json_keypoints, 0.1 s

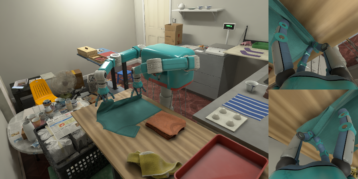R 591 -74 102, 0 -1 -100, 0 100 -1, 0, tips 0 -6 123, 76 0 122, 0 8 124, -76 0 122. L 290 -51 48, 0 1 -100, 1 -100 -1, 1, tips 0 5 124, 75 0 122, 0 -9 124, -80 0 120. Base. Camera 1068 945 760, -53 -71 -46, -78 62 -7
{"right": {"points": [591.5, -73.1, 221.6, 591.3, -84.3, 101.7, 591.3, -64.2, 101.5], "thumb": [0.0, -5.5, 123.3], "index": [75.6, 0.0, 121.5], "middle": [0.0, 8.0, 123.8], "ring": [-75.6, 0.0, 121.8]}, "left": {"points": [290.4, -52.9, 168.1, 290.5, -61.8, 48.0, 290.3, -40.7, 48.3], "thumb": [0.0, 5.0, 124.1], "index": [75.0, 0.0, 121.6], "middle": [0.0, -9.5, 124.0], "ring": [-80.4, 0.0, 120.4]}, "base": [0.0, 0.0, 0.000]}

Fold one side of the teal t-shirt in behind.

{"right": {"points": [591.3, -73.7, 221.7, 591.0, -84.9, 101.8, 591.1, -64.9, 101.6], "thumb": [0.0, 22.8, 100.4], "index": [75.5, 0.0, 121.6], "middle": [0.0, -30.8, 87.7], "ring": [-75.7, 0.0, 121.7]}, "left": {"points": [290.3, -53.3, 167.9, 290.4, -61.5, 47.8, 290.2, -41.5, 48.1], "thumb": [0.0, -25.5, 99.4], "middle": [0.0, 29.4, 87.4], "ring": [-84.5, 0.0, 117.5]}, "base": [-0.1, 0.0, 0.000]}
